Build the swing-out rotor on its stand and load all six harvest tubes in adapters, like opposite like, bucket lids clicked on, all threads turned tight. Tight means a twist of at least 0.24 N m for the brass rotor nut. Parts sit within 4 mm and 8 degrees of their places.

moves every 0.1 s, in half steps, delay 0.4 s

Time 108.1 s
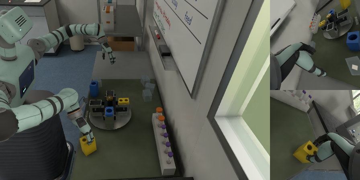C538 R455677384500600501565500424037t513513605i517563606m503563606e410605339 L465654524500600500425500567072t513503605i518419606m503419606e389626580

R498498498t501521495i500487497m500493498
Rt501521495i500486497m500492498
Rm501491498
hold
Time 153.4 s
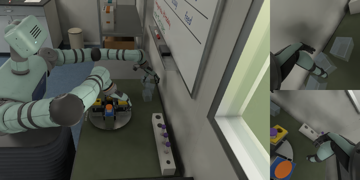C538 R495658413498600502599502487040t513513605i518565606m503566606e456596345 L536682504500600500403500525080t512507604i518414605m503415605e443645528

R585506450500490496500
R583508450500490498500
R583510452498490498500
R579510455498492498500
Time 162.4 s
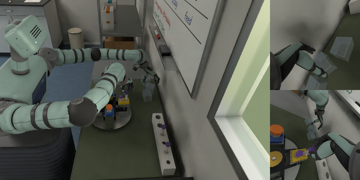C538 R498659446499600502566499575012t513525604i518551605m504550605e463609355 L536682504500600500403500525080t512507604i518414605m503415605e443645528

hold
hold
R498496498t503518494i499487495m500495498
R498494498t501508498i499494498m500498499
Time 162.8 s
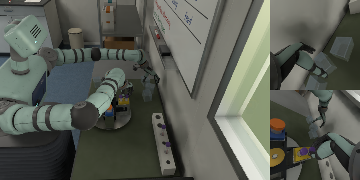C538 R498664446499600502566499575012t513525604i518551605m504550605e464612355 L536682504500600500403500525080t512507604i518414605m503415605e442645528

Rt500499500i500501500m500501500
R496492498
R496484498t500499500i500501500m500502500
R498474498t500498500i500502500m500502500
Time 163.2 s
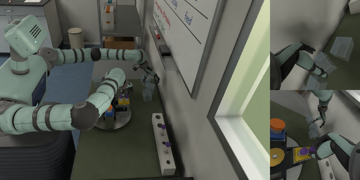C538 R498664446499600502566499575013t513525604i518551605m503550605e464612355 L536682504500600500403500525080t512507604i518414605m503415605e442645528

R498466498t500496500i500504500m500504500
R496464498t500494500i500507500m500507500
R496476500t500497500i500505500
R498490500
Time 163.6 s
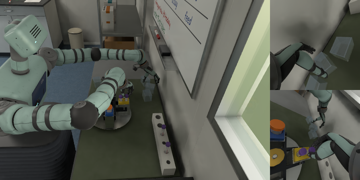C538 R498663445499600502566499575017t513523605i518553606m503552605e464611355 L536682504500600500403500525080t512507604i518414605m503415605e442645528

hold
hold
R514496479500508500500t500499500i500501500m500502500
R532494461500518500500t500498500i500502500m500503500
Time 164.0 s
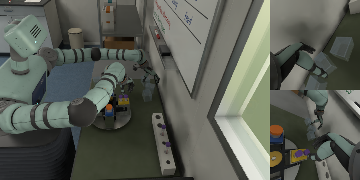C538 R498657446499600502566499575028t513519605i518559606m503558605e463608355 L536682504500600500403500525080t512507604i518414605m503415605e442645528

R550496442500526500500
R563502432498532500500
R567506426498536500500t500499500
R569508424498536498500
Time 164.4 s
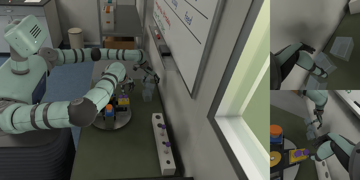C538 R499657444499600502568499573029t513519605i518560606m503560605e463608355 L536682504500600500403500525080t512507604i518414605m503415605e443645528

R569510424498536498500
R567510424498536500500
R567512424498536500500
R567512426498534498500
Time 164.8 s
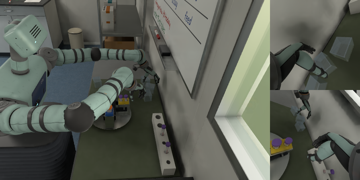C538 R513657431499600502583500556033t512517605i518562606m503562605e462608349 L536682504500600500403500525080t512507604i518414605m503415605e442645528

R565512430498532498500
R558512435498532498500
R541512452498524498500
R525508470498514498500
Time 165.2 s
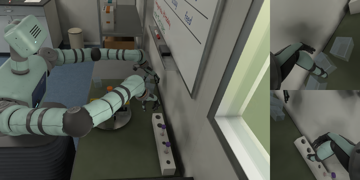C538 R528660414499600501595501531033t512517605i518562606m503562605e461610346 L536682504500600500403500525080t512507604i518414605m503415605e442645528

R511502485500508498500
R503500494
hold
hold
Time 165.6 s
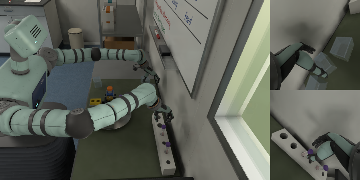C538 R541664400499600500600501510033t512517605i518562606m503562605e462612348 L536682504500600500403500525080t512507604i518414605m503415605e442645528

hold
hold
hold
R496496500
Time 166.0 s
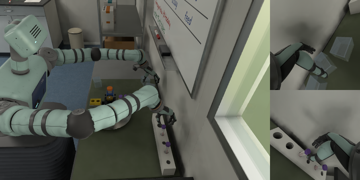C538 R543665399500600500600500506033t512517605i518562606m503562605e463613348 L536682504500600500403500525080t512507604i518414605m503415605e442645528

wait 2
R498514498t500503500i499496500m500497500
R498530498498500500500t500505500i499493500m500495500
R496528498t500505500i500493500m500495500
R496518500t500505500i500493500m500494500
R496508500t500504500i500493500m500494500
Rt500504500i500493500m500494500
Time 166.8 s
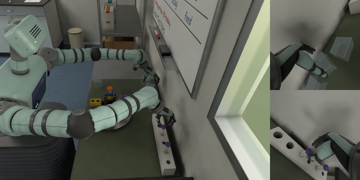C538 R543667399500600500600500506030t513518605i518560606m503561605e463614348 L536682504500600500403500525080t512507604i518414605m503415605e442645528

Rt500499500i500498499m500494500
Rm500494500
Ri500499499m500494500
R498498498t501510498i500493499m500499499
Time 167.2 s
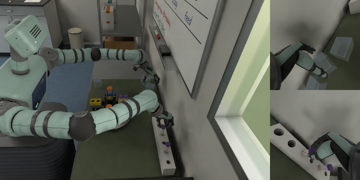C538 R543671399500600499600500506017t513523605i518552606m503554606e463616348 L536682504500600500403500525080t512507604i518414605m503415605e442645528

Rt501517496i499489497m500498498
hold
Rt501516495i499489496m501496497
Rt502516495
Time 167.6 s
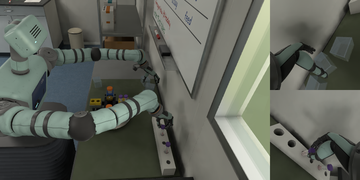C538 R543671399500600499600500506015t513521605i518550606m503548606e463616348 L536682504500600500403500525080t512507604i518414605m503415605e442645528

hold
Rt502516495i499488495m500495498
hold
Rt502517495
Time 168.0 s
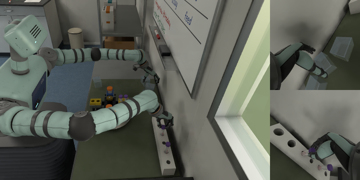C538 R543671399500600499600500506013t512524604i517549606m503550605e463616348 L536682504500600500403500525080t512507604i518414605m503415605e442645528

R496492498i500487495
R496470500t502518494
R496444500m500494498
R488422503t503519494
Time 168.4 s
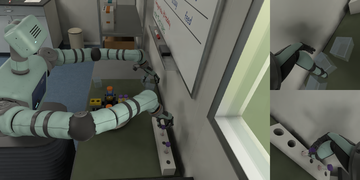C538 R543671399500600499600500506013t512524604i517549606m503550605e463616348 L536682504500600500403500525080t512507604i518414605m503415605e442645528

R475412510500498500500i498486495
R447426525500496500500
R420446539500494502500t503520493i498486494m501494497
R409456546500492502500t503521493i499485494
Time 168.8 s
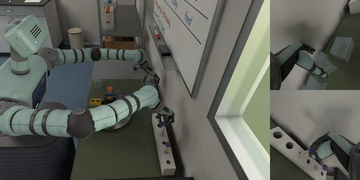C538 R543661399500600499600500506013t512524604i519549606m503550605e462611348 L536682504500600500403500525080t512507604i518414605m503415605e442645528

R407460548500492500500
R405464547500492500500
R405464547500492502500
R405466547502492502500e489476505
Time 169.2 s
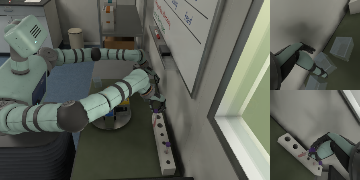C538 R530649405500600499600500510013t512524604i518549606m503549605e459603346 L536682504500600500403500525080t512507604i518414605m503415605e442645528

R403468547502492502500e491478509
R403472547500492502500e492476517
R403472549500492502500
R403474551500492502500t505521492i497485493
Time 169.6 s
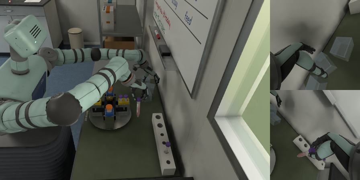C538 R510641416501600499599499516012t511524604i520548606m503549605e455594344 L536682504500600500403500525080t512507604i518414605m503415605e442645528

R403480551500490502500
R403486551500492500500
R403492549502492500500
R407506546502492502500
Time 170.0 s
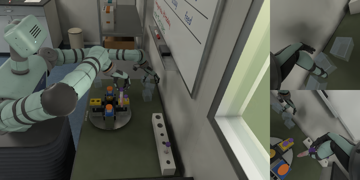C538 R489636426501600499598499522012t511524604i520548606m503549605e452588347 L536682504500600500403500525080t512507604i518414605m503415605e443645528

R420520539500492502500
R447528525
R475528512500496500500
R490520501
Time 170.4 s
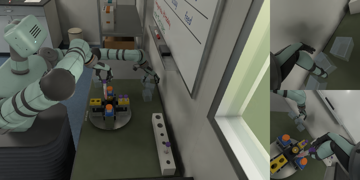C538 R468634438501600500596499528012t512524604i519549606m503549605e450582355 L536682504500600500403500525080t512507604i518414605m503415605e443645528

R496508498
R498500498502500502500
Rt505520493
hold
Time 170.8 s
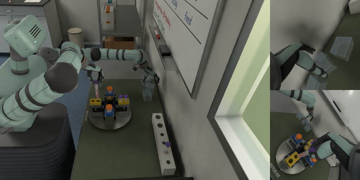C538 R459640443501600499595499531012t512524604i519549606m503549605e451582363 L536682504500600500403500525080t512507604i518414605m503415605e443645528

hold
hold
hold
R498496496
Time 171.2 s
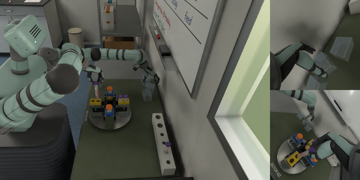C538 R459641443500600500595500531012t513524604i519549606m503549605e451582363 L536682504500600500403500525080t512507604i518414605m503415605e443645528

hold
R498498498
R498498498
hold
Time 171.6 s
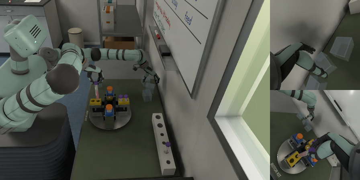C538 R459641443500600500595500531012t514524604i519549606m503549605e451582363 L536682504500600500403500525080t512507604i518414605m503415605e443645528

hold
R500498498
R502498500502500500500
R502498500t502520493i498483492m500495498
R500500498
R498504498
R496508498t506520493i492484492
